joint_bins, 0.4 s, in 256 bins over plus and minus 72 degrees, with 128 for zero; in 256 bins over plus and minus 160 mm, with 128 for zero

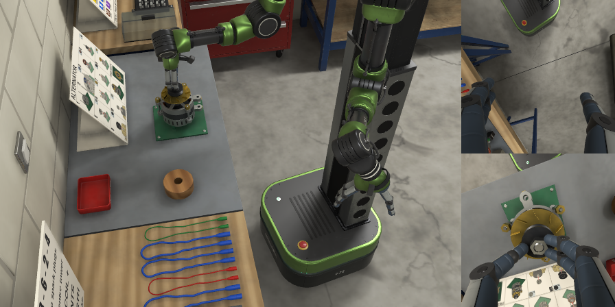R joints 0 15 81 -36 -109 -75, 538 -277 194, 2 3 -100, 40 92 4, 24, tips 0 -24 145, 12 18 147, -12 17 146. L joints 52 -14 124 -42 -106 -101, 199 481 256, 0 0 -100, -81 59 0, 126, tips 0 75 145, 12 -74 147, -12 -74 147. Torso joints 832. Base. Camera 798 1129 1439, -20 -62 -76, -94 34 -3

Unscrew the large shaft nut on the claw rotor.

127 121 137 125 151 94 13 128 138 125 128 119 125 128 123 125 128 128 128 128 128 128 255 128 128 128 128 128 128 128 128 128 128 128 128 128
